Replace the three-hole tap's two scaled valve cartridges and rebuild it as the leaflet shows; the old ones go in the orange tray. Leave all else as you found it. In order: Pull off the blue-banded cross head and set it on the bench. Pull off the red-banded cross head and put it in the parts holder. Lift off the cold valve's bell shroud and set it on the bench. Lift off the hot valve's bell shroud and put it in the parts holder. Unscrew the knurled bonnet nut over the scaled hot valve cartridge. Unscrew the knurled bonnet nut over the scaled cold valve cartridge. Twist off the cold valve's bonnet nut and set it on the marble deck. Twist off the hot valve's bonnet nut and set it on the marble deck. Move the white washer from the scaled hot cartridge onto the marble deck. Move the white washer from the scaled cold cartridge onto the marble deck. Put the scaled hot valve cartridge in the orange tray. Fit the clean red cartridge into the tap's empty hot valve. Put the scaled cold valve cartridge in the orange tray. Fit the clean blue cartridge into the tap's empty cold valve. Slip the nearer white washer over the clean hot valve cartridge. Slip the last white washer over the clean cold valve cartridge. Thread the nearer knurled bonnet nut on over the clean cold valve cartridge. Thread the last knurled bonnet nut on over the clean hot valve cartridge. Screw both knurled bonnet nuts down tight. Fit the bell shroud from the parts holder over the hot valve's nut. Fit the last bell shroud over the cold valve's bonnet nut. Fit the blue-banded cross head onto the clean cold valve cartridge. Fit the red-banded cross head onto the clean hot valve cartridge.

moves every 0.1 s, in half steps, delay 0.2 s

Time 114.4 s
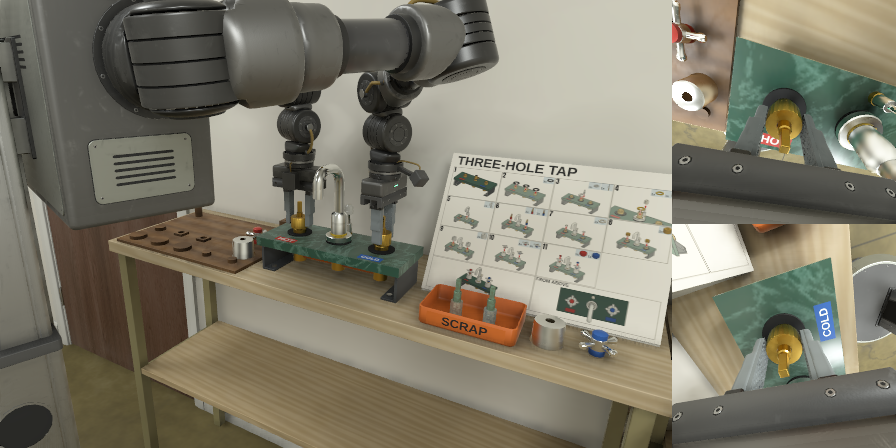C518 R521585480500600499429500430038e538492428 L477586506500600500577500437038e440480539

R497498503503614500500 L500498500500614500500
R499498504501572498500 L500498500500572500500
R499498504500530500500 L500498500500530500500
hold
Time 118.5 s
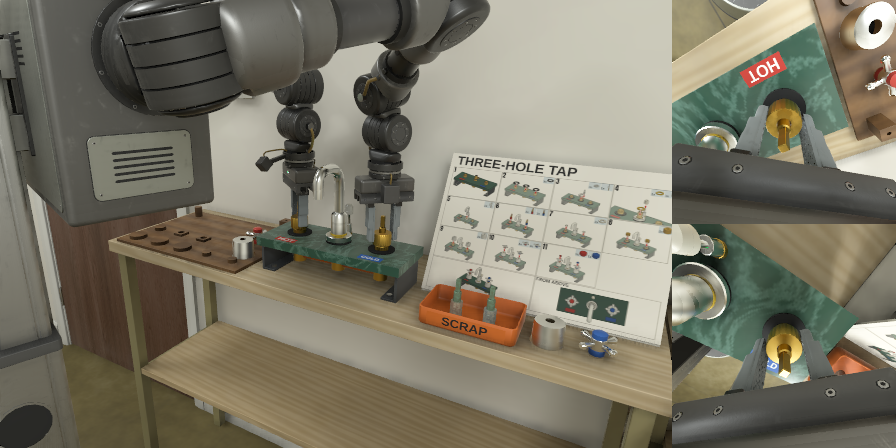C518 R521585481500600500598500519038e534480431 L477585506500600501470500595038e437493544

R500500500500620500500 L500500500500620500500
R498500499500620500500 L500500500500620500500
R498500499500620500500 L500500500500620500500e505476491
R498500499500620500500 L500500500500620500500
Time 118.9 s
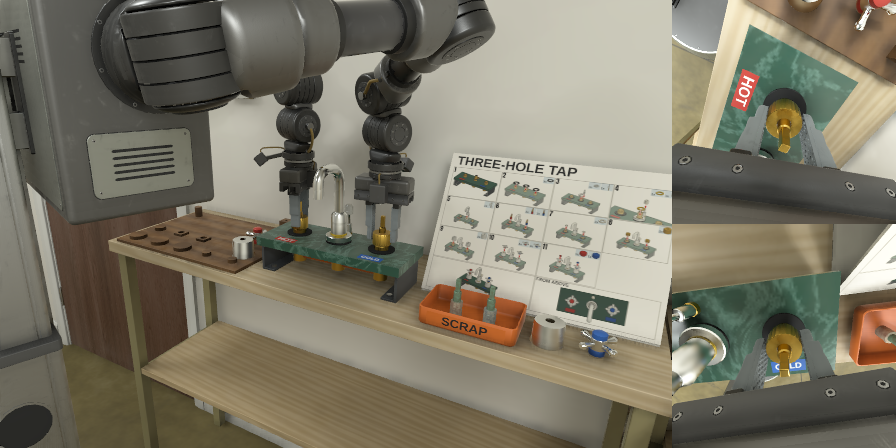C518 R521585481500600500581500441038e536486430 L477585506500600500550500587038e437490544

R497500500502620501500e508522491 L500500500500620500500
R497500500502620501500 L500500500502622501500
R497498500502620501500e503510497 L500500500502620501500
R497498500502622501500e501506498 L500498500500620500500
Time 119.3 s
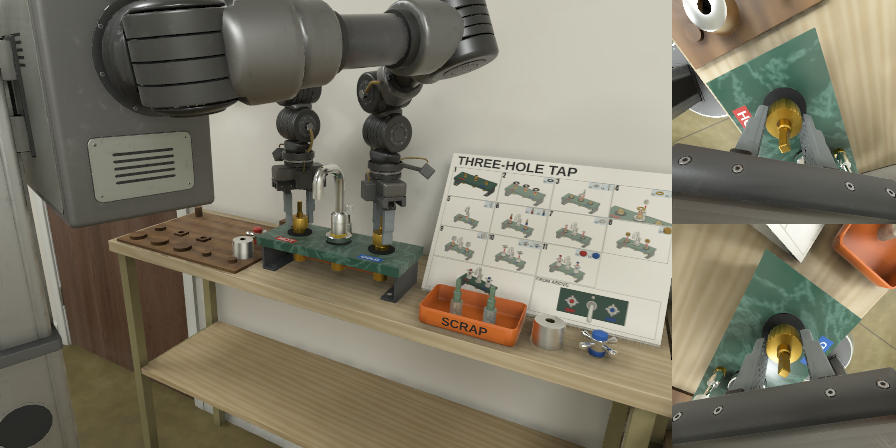C518 R521585481500600500508500400038e538491428 L477585506500600500598500518038e438485542

R499498502502622501500e501500498 L500498500500622500500
R497498503502622501500e501500498 L500498500500622500500
R497498503502620501500e503502497 L500498500500620500500
R497498503502622501500e501498498 L500498500500622500500
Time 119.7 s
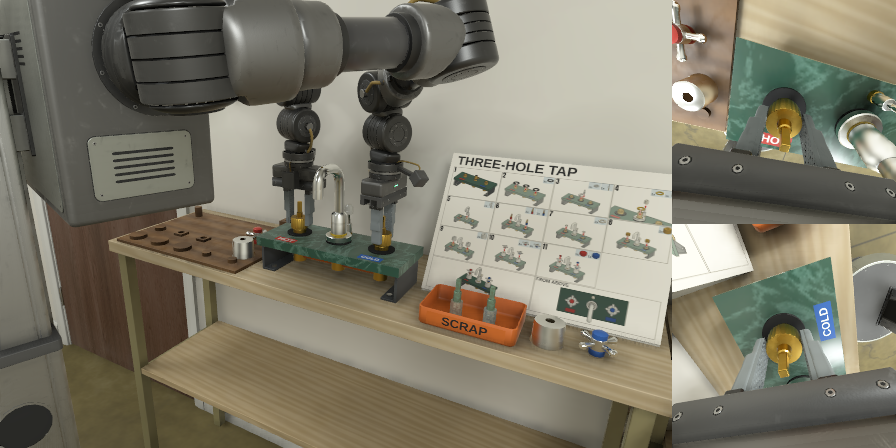C518 R521585480500600500429500430038e538492428 L477585506500600500578500437038e439481540

R497498503502620501500e501496498 L500498500501620498500
R499498502500594500513e500492500 L500498500501594498514
R500498503500548500500 L500498500500550500500
hold
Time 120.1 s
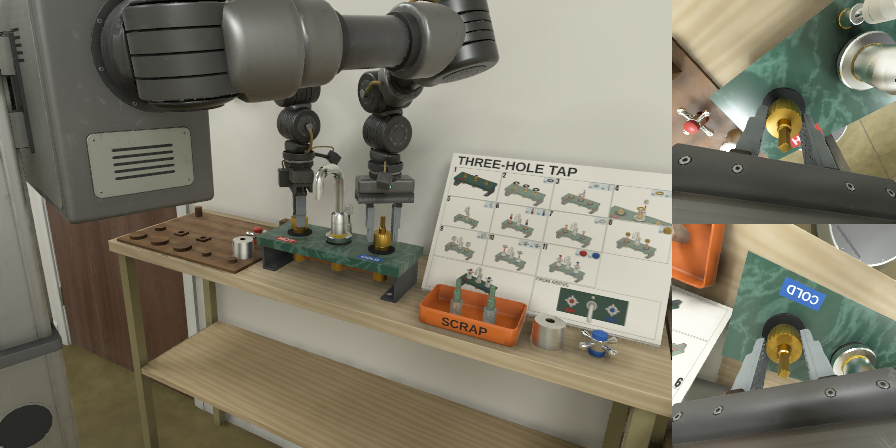C518 R521585480500600500400500504038e538491428 L477585506500600500507500400038e441477538

hold
L500500500
hold
R498500499500474500500 L500500500501474498500
R498500499500428500500e496478502 L500500500500428500500
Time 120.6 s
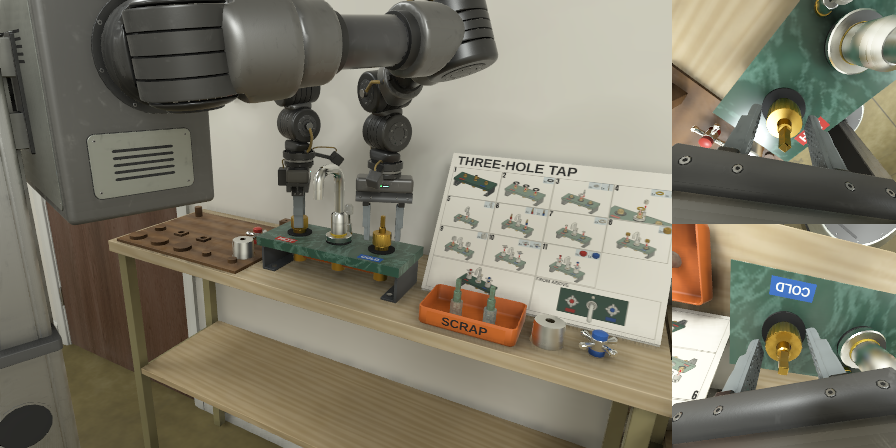C518 R521585481500600500400500509051e538491428 L477585506500600500501500400052e441476537

R499500502500394500500 L499500502500392500500e495516509
R500498500500380500500 L500500500500380500500
R500498500500378500500 L500500500500378500500
R500500497500378500500 L498502499500378500500
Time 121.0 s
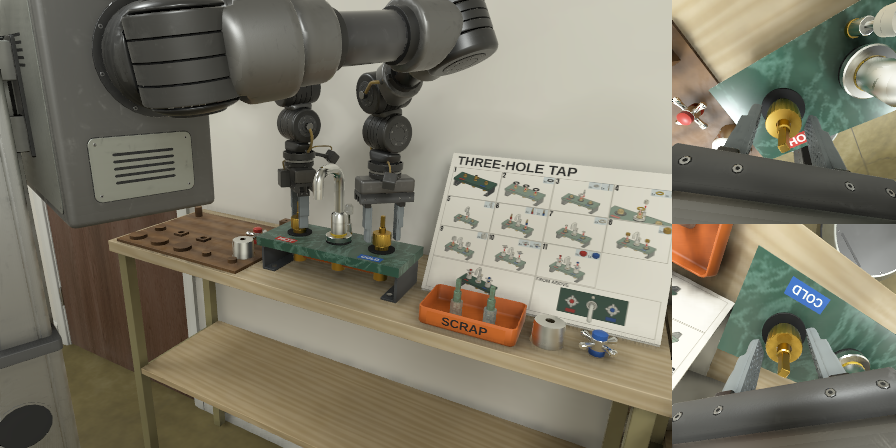C518 R521585481500600500410500457051e536486429 L477585506500600500553500415052e440479539

R500500500500378500500e488470508 L500500500500378500500e495518509
R500500500500380500500 L500500500500380500500
R500498500500378500500 L500498500500378500500
R500498500500380500500e497488500 L498500499500378500500
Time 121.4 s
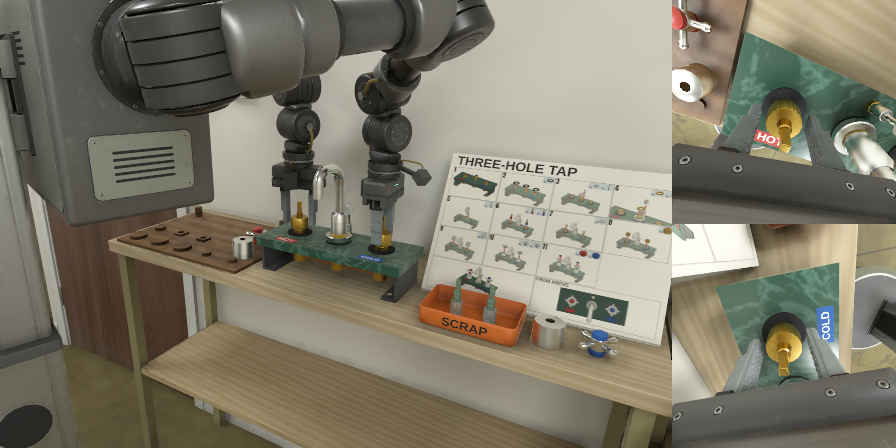C518 R521586481500600500476500403051e534481431 L477585506500600500599500486052e439484542

R500500500500380500500e504502495 L500500500500380500500
R500502500500378500500 L500500500500378500500
R500500500500378500500e503502497 L501500498500380500500e498516506
R499498502500378500500 L498500499500378500500
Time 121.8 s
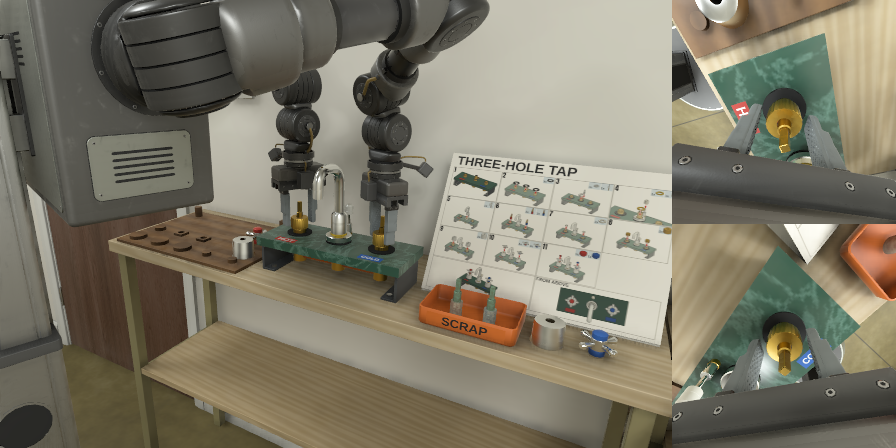C518 R521585481500600500558500419051e533480432 L477585506500600500575500567052e437489544

R498500499500380500500e503502497 L498500499500378500500
R500498500500380500500e503502497 L500500500500380500500
R500500500500404500460e505510497 L500500500500404500460
R502500501500452500460 L500500500500452500460
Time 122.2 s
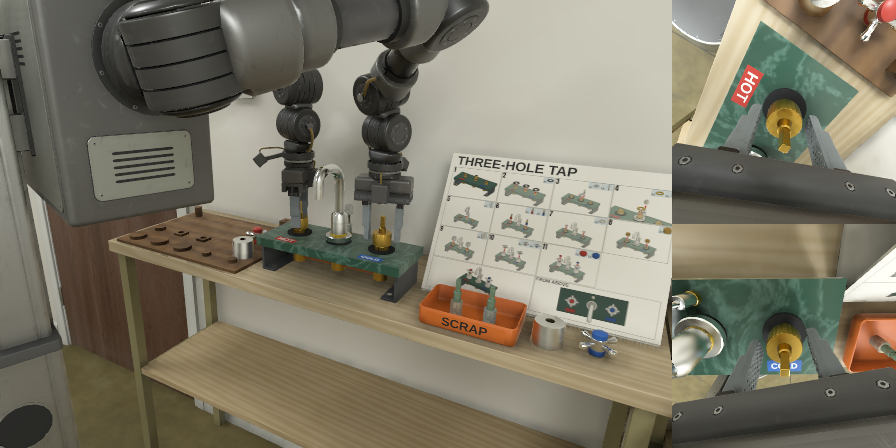C518 R521585481500600500600500493051e533480432 L477585506500600500496500600052e437493544

R501500498500486500460 L500500500500486500460
L500500500
R500500500500500500463 L500500500498500499461
hold
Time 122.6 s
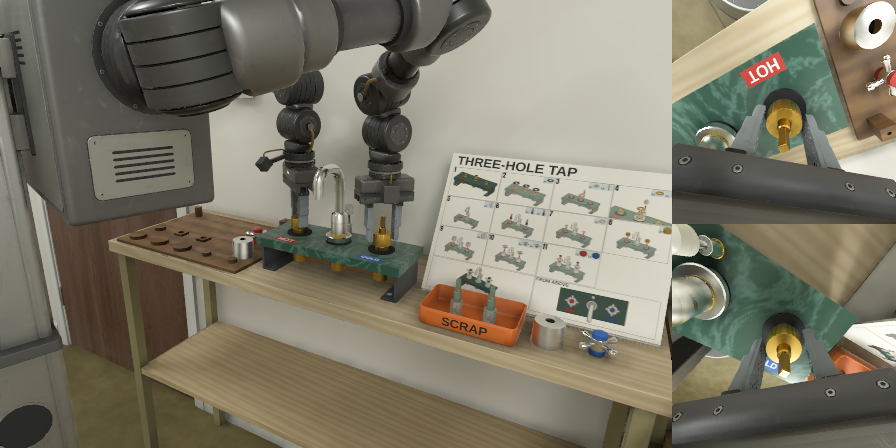C518 R521585481500600500597500525037e534481431 L477585506500600501464499593039e437494545

R500500500500526500500 L500500500500526500500
R500500500500572500500 L500500500500572500500e501484498
R500500500500608500500 L500500500500608500500
R500500500500618500500 L500498500500618500500
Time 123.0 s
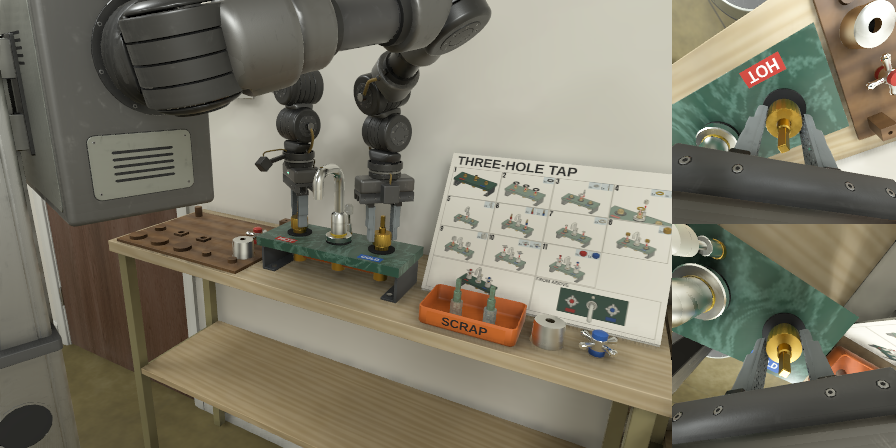C518 R521585481500600500599500513037e535482431 L477585506500600500477500597039e437493544

R500500500500620500500 L500498500500620500500e505478491
R498500499500620500500 L500498500500620500500
R497500500500620500500e507522495 L500498500500622500500
R497498500500620500500 L500498500500622500500
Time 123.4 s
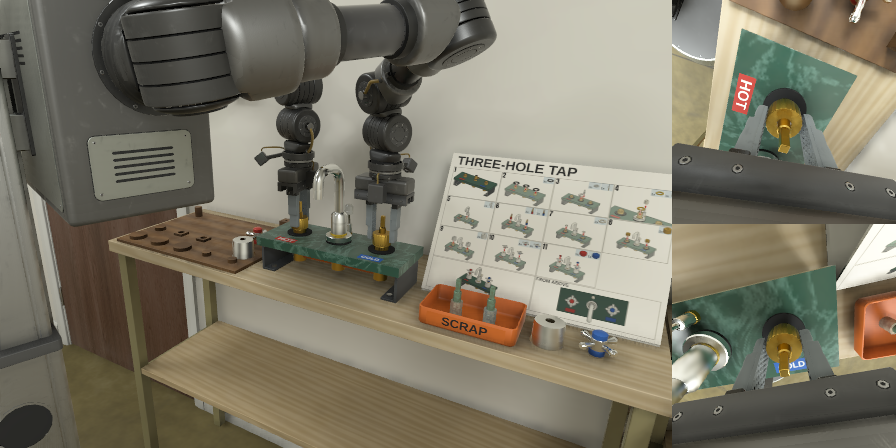C518 R521585481500600500568500427037e537489429 L477585506500600500565500576039e437488543

R497498500500620500500e508518494 L500498500502618501500
R497498500500620500500e503506497 L500498500500620500500
R499498502500622500500 L500498500500622500500
R499498502502622501500e500498500 L500498500501620498500e506476487
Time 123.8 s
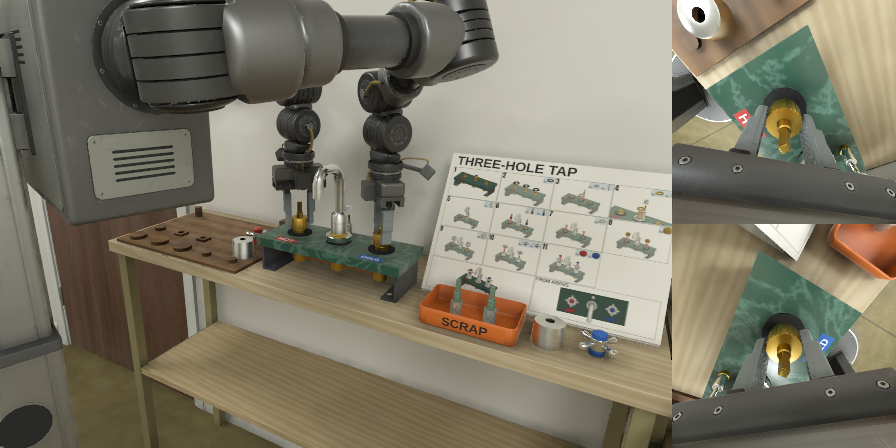C518 R521585481500600500499500400037e538492428 L477585506500600500600500510039e439484542

R499500502502624501500 L500498500500620500500
R499500502500620500500e497492503 L500498500500620500500
R499500502500608500500 L502498501500608500500
R500500500500582500500e500502500 L502498501501582498500
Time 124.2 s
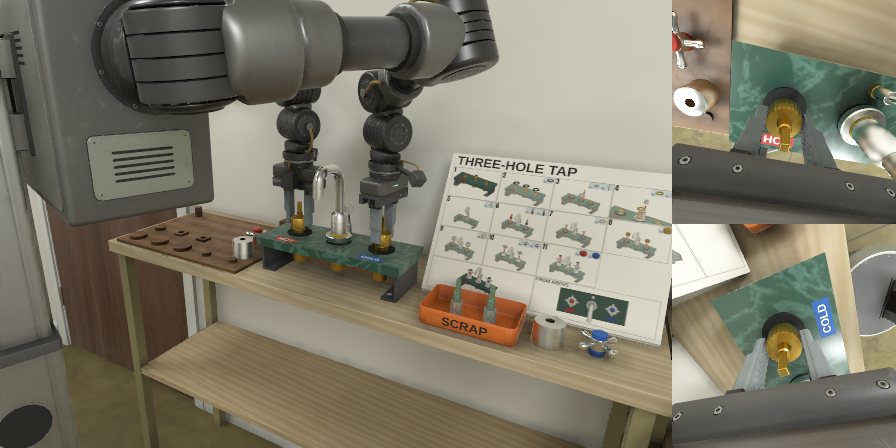C518 R521585481500600500424500435038e538492428 L476585505500600500573500431039e440480539

R500500500500558500500 L500498500500558500500
R500500497500536500500 L498500499500536500500
R500500500500522500500 L498500499500520500500
L500500500500510500500
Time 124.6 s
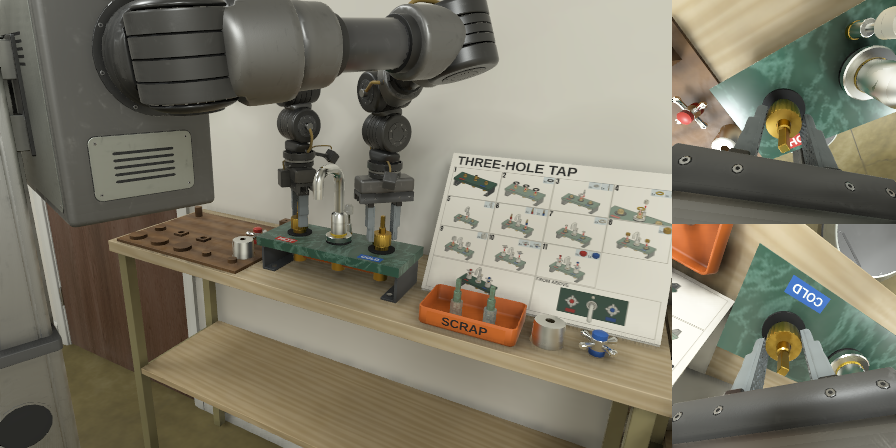C518 R521585481500600500402500482039e538493428 L477585506500600500528500404039e440478538

hold
L500500500
hold
hold
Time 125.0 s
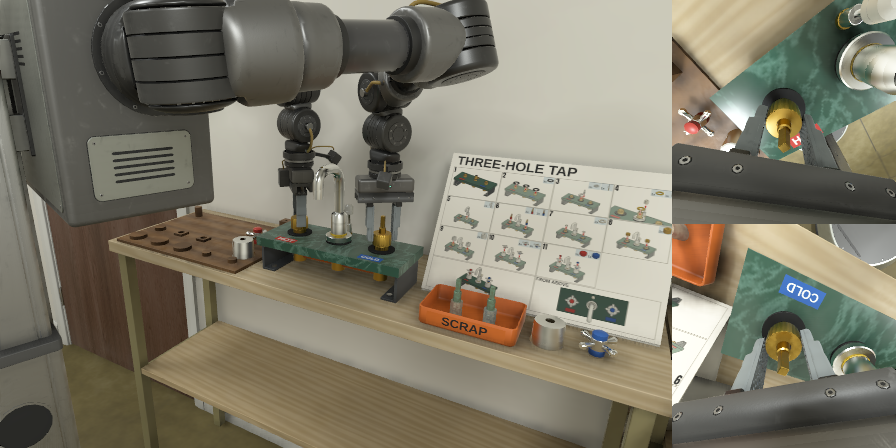C518 R521585481500600500401500488038e538493428 L477585506500600500522500402038e440478538

hold
hold
L500502500
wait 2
L500502500500512500500
L500502500500522500500
L498502499500526500500e504490493
L498502499500522500500
hold
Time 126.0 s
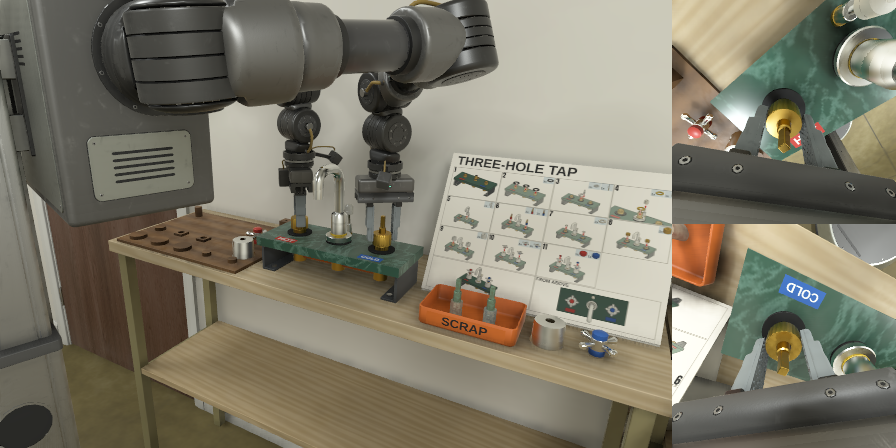C518 R521585481500600500401500488038e538493428 L477585506500600500512500401038e441477538

hold
L500500500500506500500
hold
hold
R500500500500502500513 L500500500500504500514
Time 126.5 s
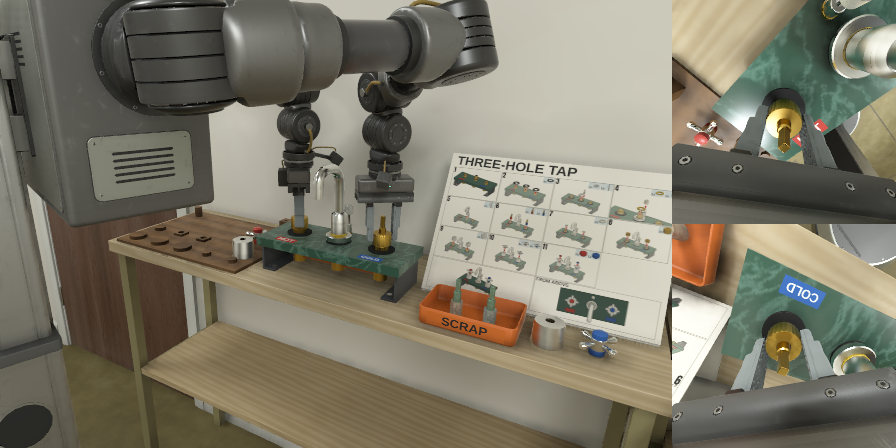C518 R521585481500600500401500488038e538493428 L477585506500600500507500400038e441476537

hold
hold
L500500500500504500500
R498496499 L500498500
R498484499e498474499 L498486499
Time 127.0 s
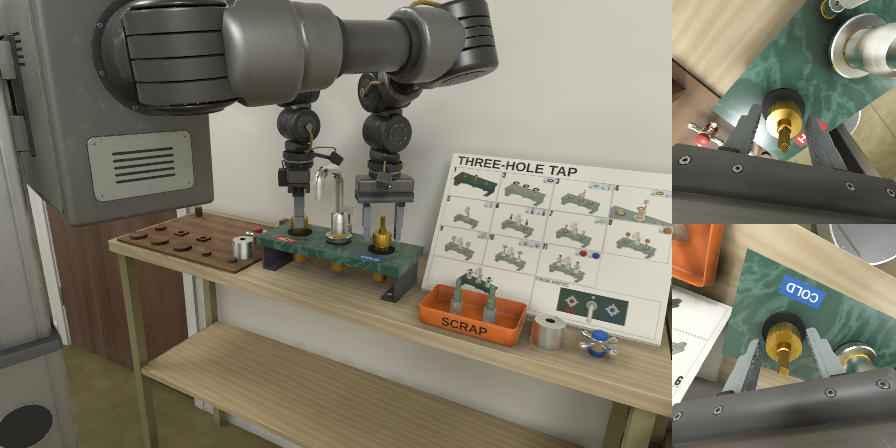C518 R521585481500600500401500489051e538493428 L477585506500600500505500400052e441476537

R500464500e497452497 L498470499
R500436500e494442498 L498444499
R501418496500498500521e496438489 L499424502500498500500
R513426488500494500500e498430477 L494422500500492500500
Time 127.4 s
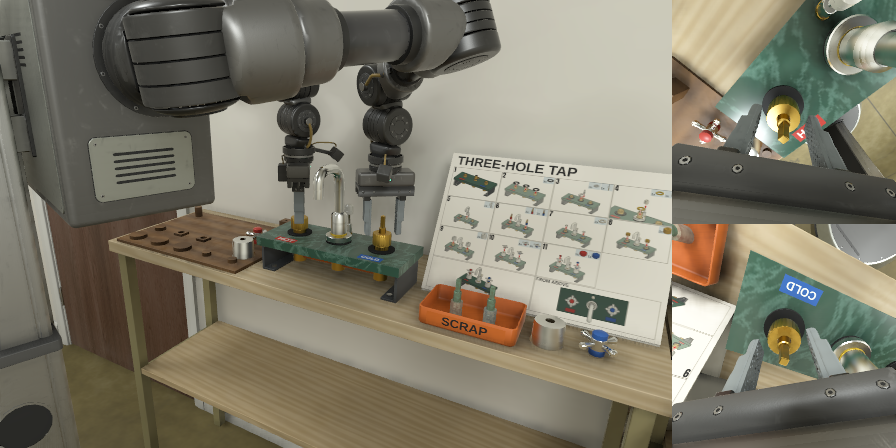C518 R521576481500600500401500489051e538485427 L477577506500600500505500400052e439472537

R529450475500488500500e503440469 L486434501500480500521
R556484456500478500500 L472458508500456500500
R575516441499470502500 L458488511499434502500
R591534428499464502500 L450514515499418502500
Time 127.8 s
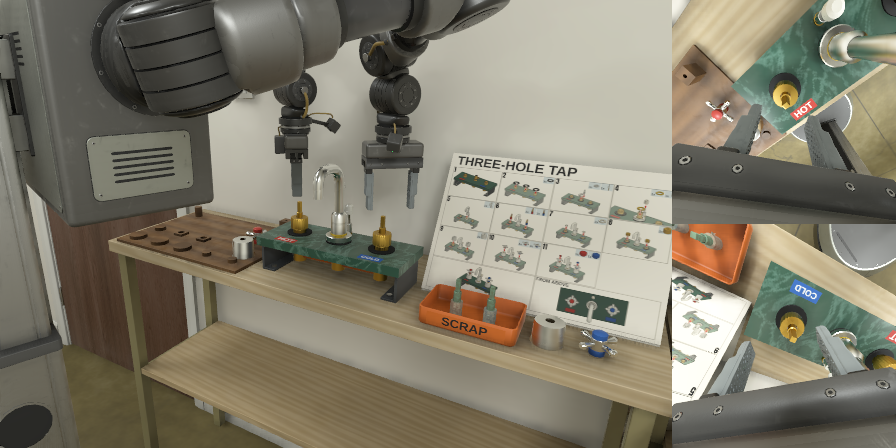C518 R527567476500600501402501480072e539474420 L473566506501600500521500402052e433462538

R594538425500462500500 L446528517500410500500e470520535
R595538421500460500500 L440532517500408500500
R594536422500460500500 L437530514500406500500
R594536422501462498500 L440530514500406500500
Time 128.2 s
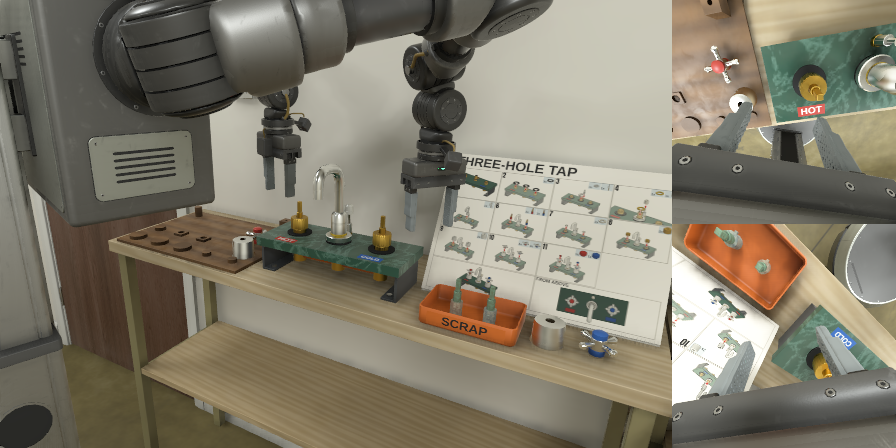C518 R546575460499600500411500454072e547478405 L462570510501600500574500433073e426466546

R595538424501462498500e522532435 L440532517499408502500
R595538424498462499500e520542440 L442532518499408502500
R597538422498460499500e517546441 L443534517500408500500
R592536424500462497500e512542452 L453544512500424500500
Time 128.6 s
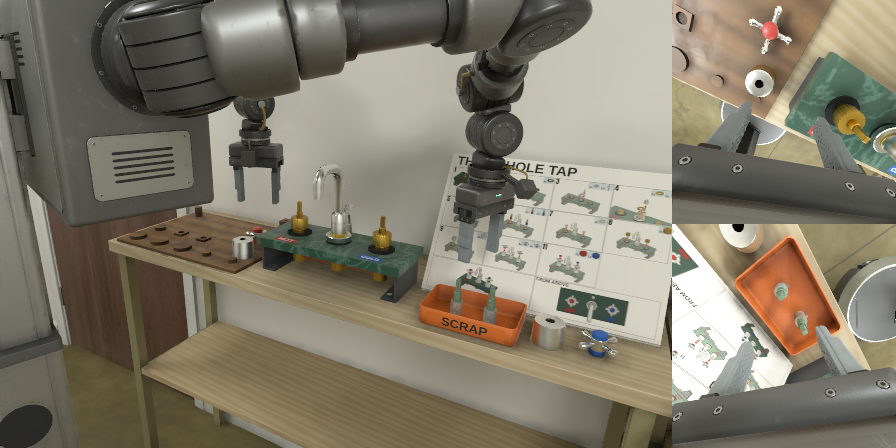C518 R566583444499600500427500432072e552484392 L450577513500600500600500494073e419473553

R584534430501464498500e508538460 L464554508500446500500
R570534444500472500500e506534478 L480560504500472503500
R551536460498480499500e502532491 L493558502502490501500e502568513
R528532480500488497500 L502542501
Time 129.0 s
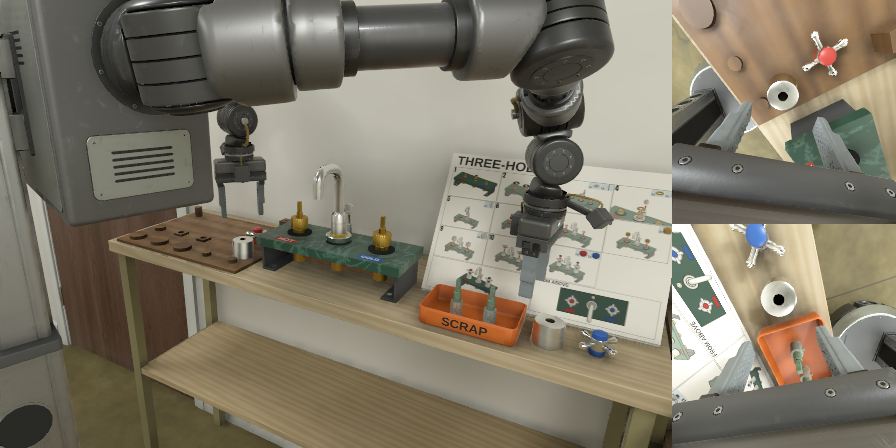C518 R583590430499600500446500416072e554493384 L442587515500600500594500535073e416482557

R509524492 L499526502500500500500
R501512498 L500510500
R500504500500500500500 L498502499
hold
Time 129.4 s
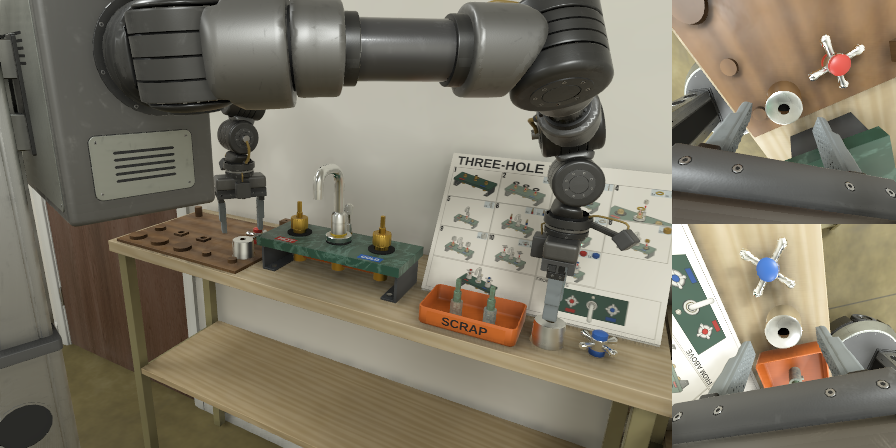C518 R587596427500600500451500413072e554497384 L442594515500600500594500535073e416490558

L500500500
R499502502 L500502500
R499510502 L500512500
R499524502 L502526501
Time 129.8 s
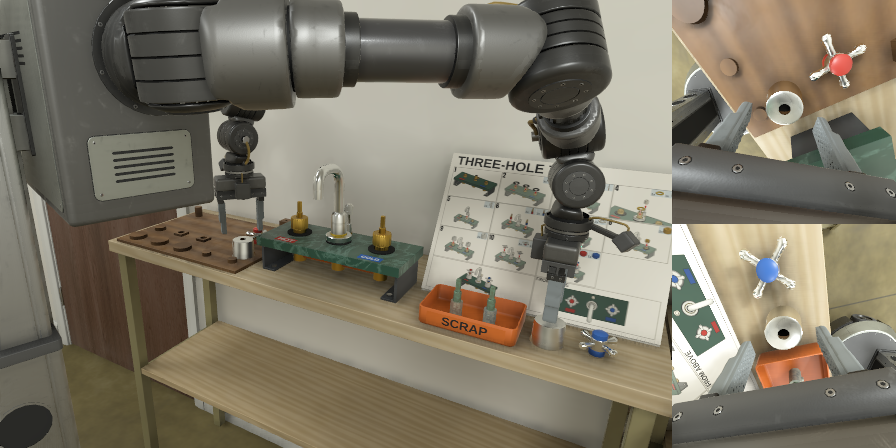C518 R587596427500600500451500413072e554497384 L442594515500600500594500535073e416490558

R500542500 L500542503
R500550500 L499550502
R500542500 L500540500
R500524500 L500524500
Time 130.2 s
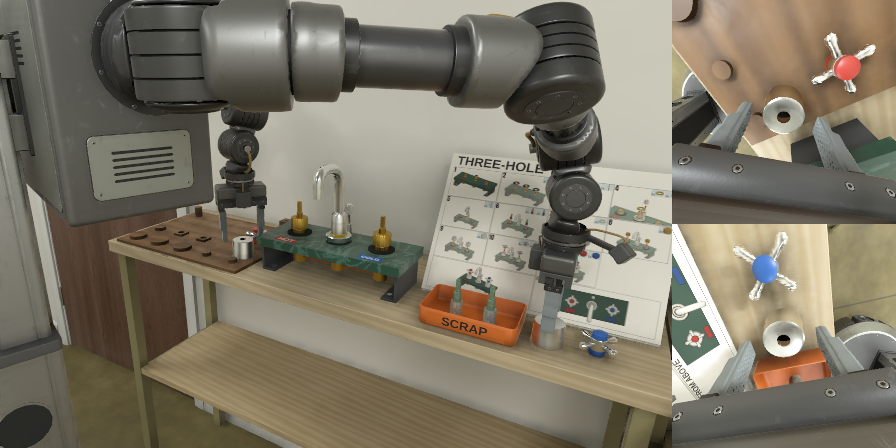C518 R587603427500600500451500413072e553502386 L442602515500600500594500535073e417497558

R498510499 L498512499
R500502500
L500500500
R500500500500500500460 L500500500500500500460
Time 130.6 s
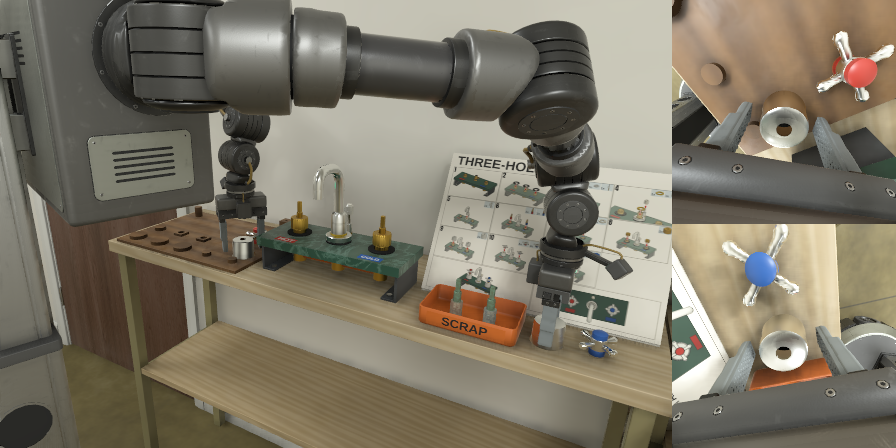C518 R587607427500600500451500413072e553504387 L442605515500600500594500535073e417500558

R500500500500500500460 L500500500500500500460
R500500500500500500460 L500500500500500500460
R500500500500500500460 L500498500500500500460
R500500500500500500490 L500498500500500500490
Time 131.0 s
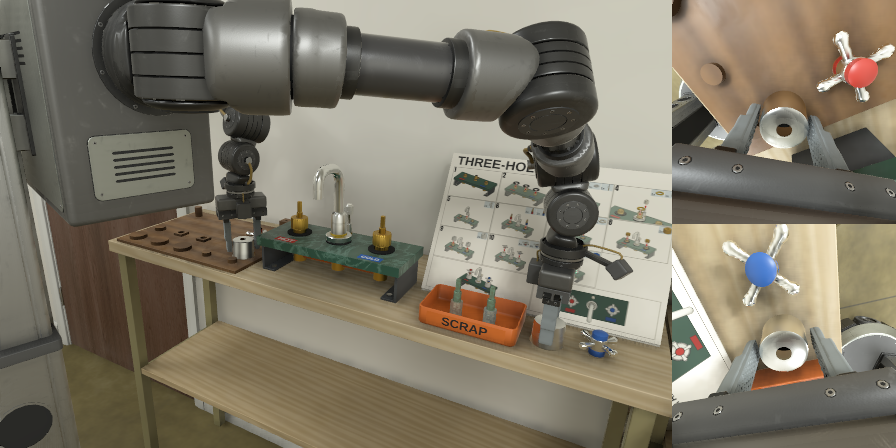C518 R587607427500600500451500413051e553504387 L442605515500600500594500535052e417500558

R500500500500500500490 L500498500500500500490
R500500500500500500490 L500500500500500500490
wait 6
R500484500 L500490500
R500464500 L500478500
R500432500 L500458500
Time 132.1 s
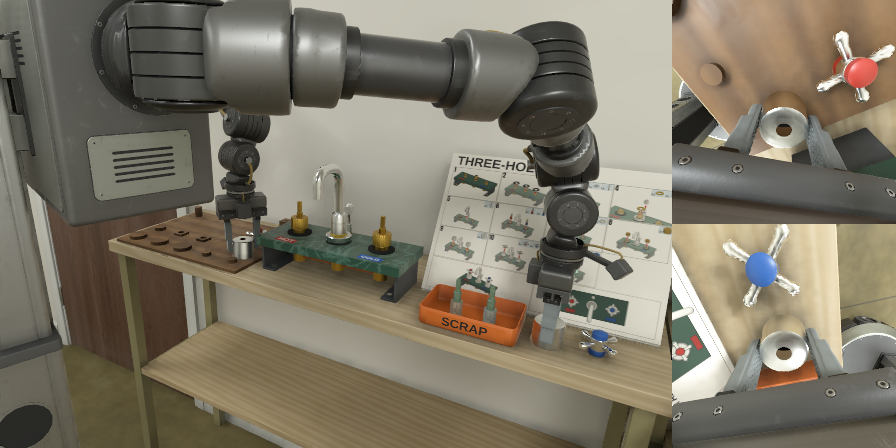C518 R587606427500600500451500413050e553504387 L442605515500600500594500535051e417500558

R493410502 L498440499
R478408516500498500500e501436487 L501424498e494430498
R460420531500496500500 L508412497e494420495
R434440551499494502500 L525414493500496500500e505422485
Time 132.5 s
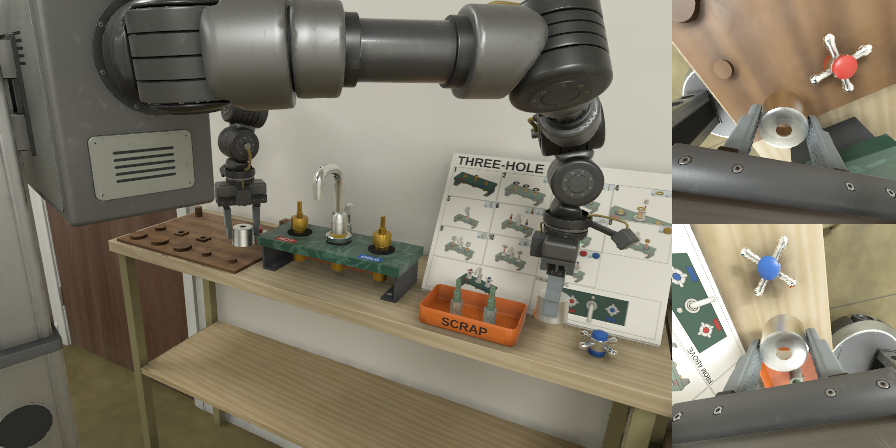C518 R586590429500600501451501413050e554493383 L442593515500600500594500535051e416490558

R417458565499494502500 L543424487500494500500e517432478
R408464576500494500500 L560432483499492502500e529440470
R406466575500494500500 L570440481499490502500e536450465
R405464576502492501500 L574442479500488500500
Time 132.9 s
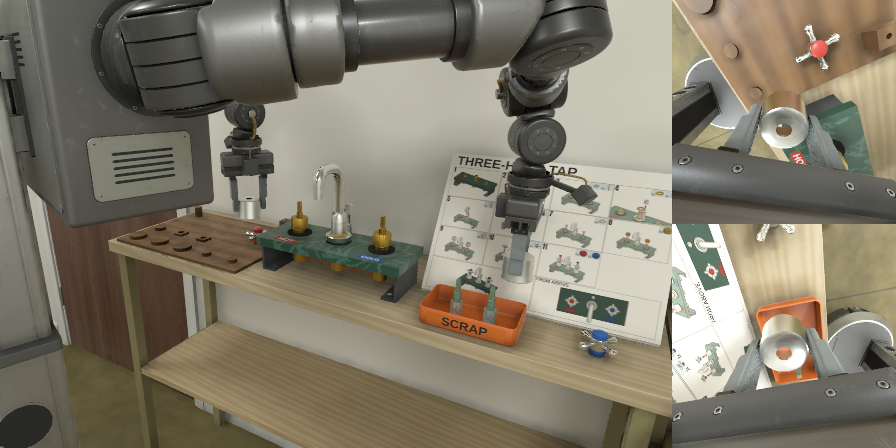C518 R570580441501600500455500411050e553486387 L450577513500600500592500539051e419475554

R406466575500492503500 L571446479501490498500
R405464576499492502500 L568448480501490498500
R405466576500492500500e471464576 L560454483500492500500
R403464578500494500500e462454584 L551460486498492499500
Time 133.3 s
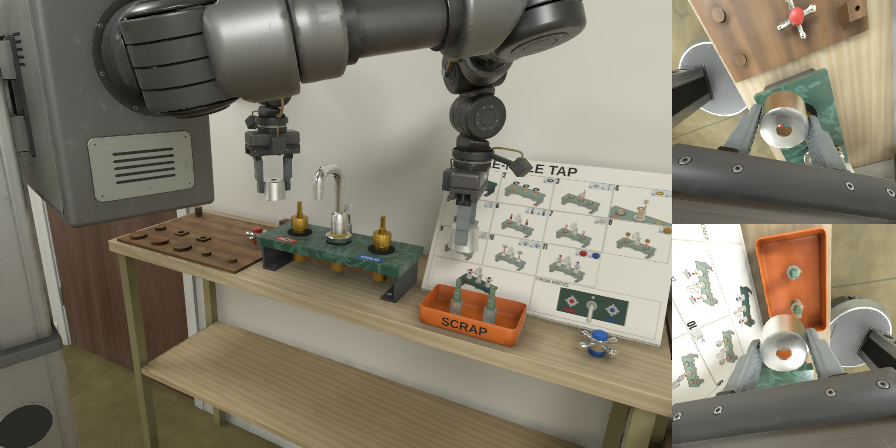C518 R550573457500600500460500408050e549482400 L465565509500600501589500546051e427467546

R406464575500494500500e460462579 L542470489498494499500
R411466569502494501500e462476571 L531488492500496500500
R423472561502494501500e463484564 L524504494500496500500
R441482547499494502500e468490552 L515522495
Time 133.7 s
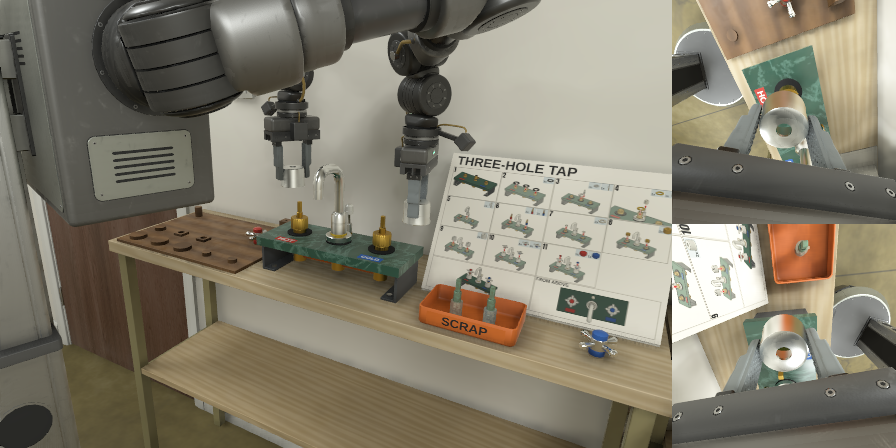C518 R531565472501600500464500407050e542474416 L475559506500600500587500550051e431464541

R456492536e475498541 L505532497
R473504522500498500500e487506524 L501528498
R489514509e496508510 L500516500
R497512500 L500506500
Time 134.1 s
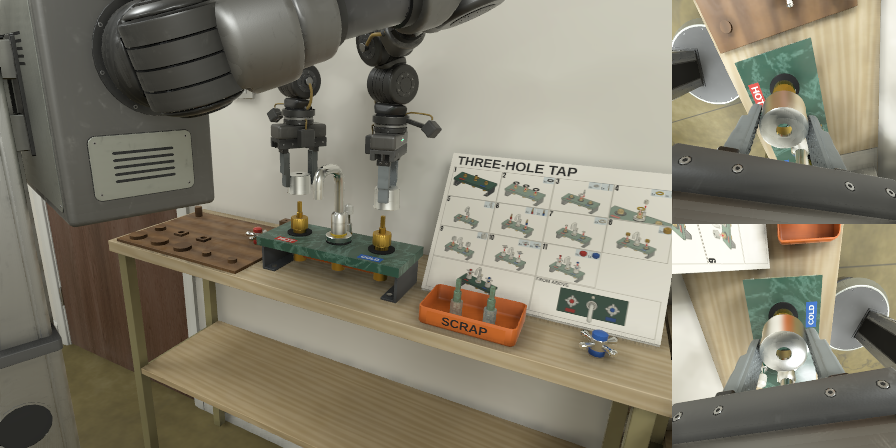C518 R521564480500600499467500406050e536474425 L477565506500600500586500551051e434468540

hold
hold
hold
R499510502 L498510499
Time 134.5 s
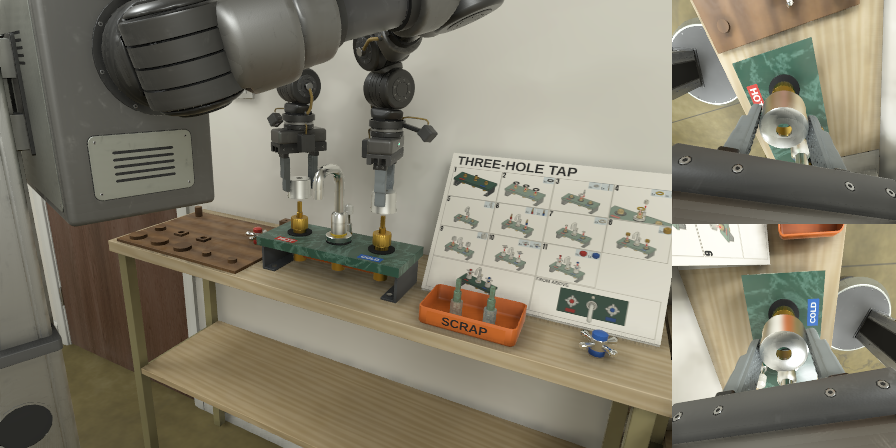C518 R521565480500600500467500406050e536475425 L477566506500600500586500551051e434468541

R500522500 L498522499
R500532500 L500532500
R502534501 L502534501
R500536500 L500536500
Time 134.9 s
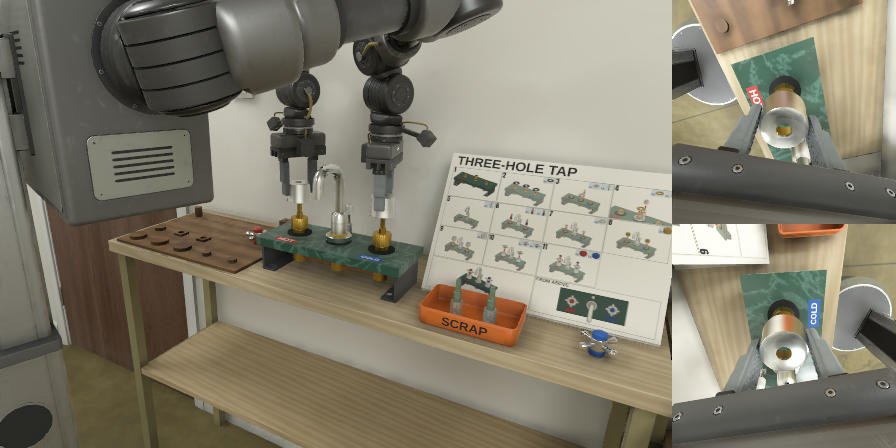C518 R521569481500600500467500406050e537477426 L476570506500600500586500551051e435471541

R498536499 L498536499
R498536499 L498536499
R500536500 L500536500
R500536500 L500536500e508524499
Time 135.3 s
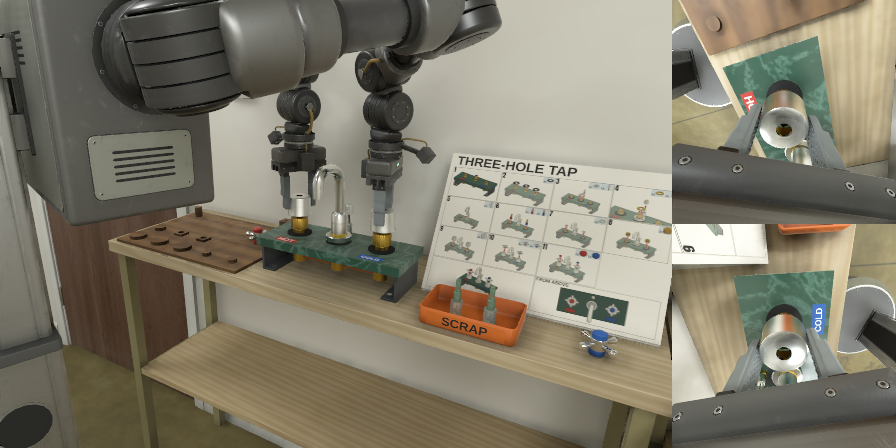C518 R521577481500600500467500406050e537483427 L477577506500600500586500551051e437477541

R500536500 L500536500e510518495
R498530499 L498528499e506520500
R498522499 L498522499e503520503
Le502510501
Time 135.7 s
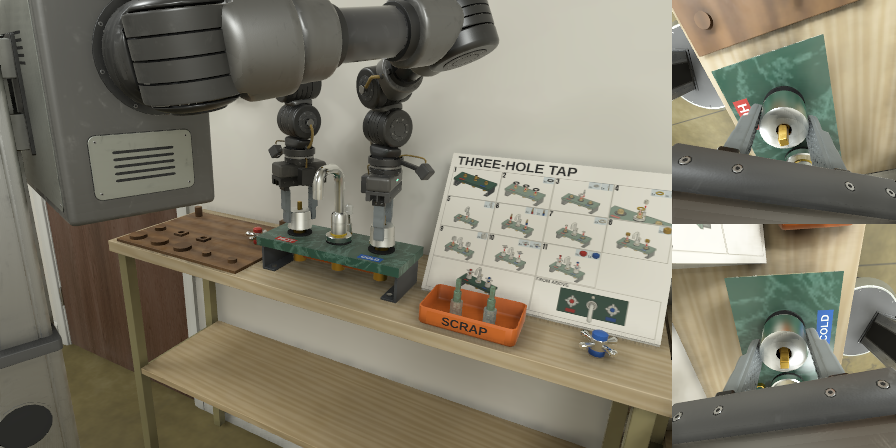C518 R521585481500600500467500406050e537488429 L477585506500600500586500551051e439482541

hold
hold
hold
R500502500500500500522 L500502500500500500521
hold
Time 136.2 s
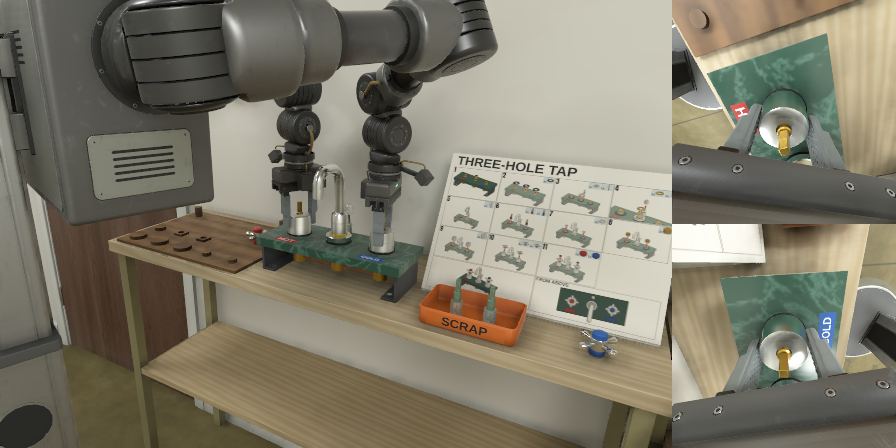C518 R521586481500600500467500406050e537489429 L477586506500600500586500551051e439484541

hold
hold
hold
hold
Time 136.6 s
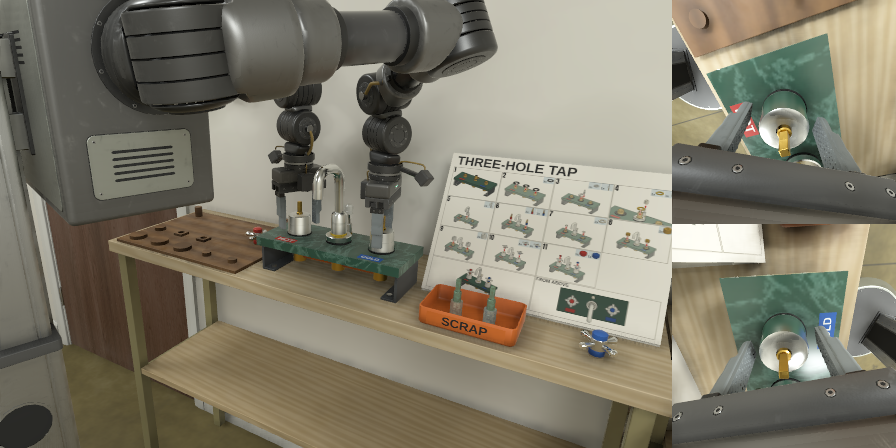C518 R521586481500600500467500406072e537489429 L477586506500600500586500551072e439484541

R498496499 L498496499
R500482500 L498490499
R500464500 L500482500
R500436500 L500464500
R503416497500500500482e499438483 L500446500
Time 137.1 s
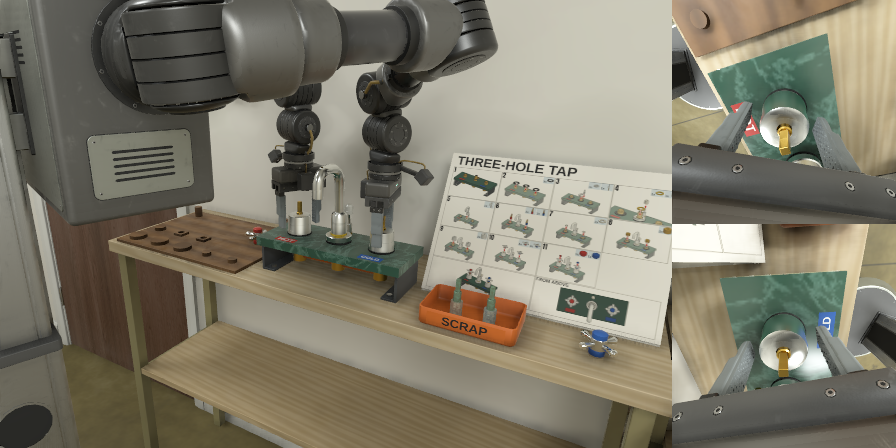C518 R521584481500600500467500406072e537487428 L476585506500600500586500551072e439483541

R515422486e504444474 L500434500
R532448472500502500500e513464464 L497432500500500500482
R561484455500504500500e527488447 L493442505
R586514437500506500500e536504434 L488456514500502500500
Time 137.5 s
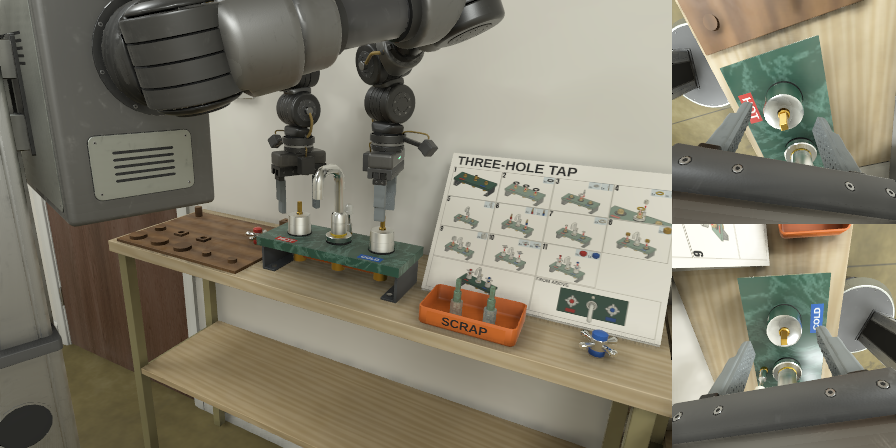C518 R523569479500600500467500406064e538477423 L476574506500600500586500551072e436473541

R597530428500506500500 L478478526500504500500
R601534423500506500500 L467496535500506500500
R601534423500506500500 L454518544499508502500e460504531
R600532425500506500500 L447532552500510500500
